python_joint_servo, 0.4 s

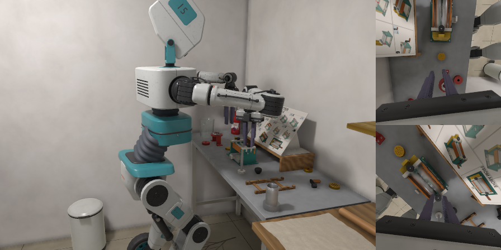R joints 80 41 -84 110 -98 92 41, 422 -157 110, 0 0 -100, 47 -88 0, 27. L joints 93 28 -92 91 -87 89 -29, 486 111 156, 0 -1 -100, -100 4 0, 26. Torso joints 278. Base. Camera -431 -1195 536, 43 87 -24, 90 -44 -1
right.servo_j([1.393, 0.715, -1.464, 1.926, -1.705, 1.608, 0.710])
right.gripper.move(0.027)
left.servo_j([1.622, 0.493, -1.599, 1.593, -1.524, 1.561, -0.508])
left.gripper.move(0.026)
torso.move(0.278)
base.move(0.000, 0.000, 0.000)

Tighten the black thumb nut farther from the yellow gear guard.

right.servo_j([1.410, 0.713, -1.503, 1.924, -1.706, 1.580, -0.188])
left.servo_j([1.613, 0.494, -1.604, 1.594, -1.533, 1.552, -0.508])
torso.move(0.284)
